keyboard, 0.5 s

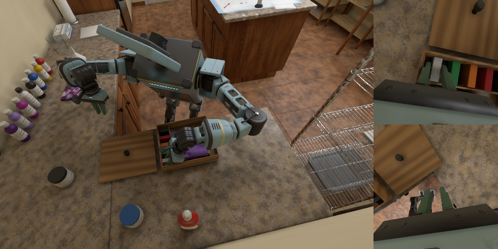R -462 669 563, -5 99 -16, -99 -2 17, 22. L -135 810 357, -49 87 -8, -18 -1 98, 26. Base. Camera 1763, -4 82 57, 100 5 0

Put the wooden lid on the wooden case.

L> d6 r40 w2
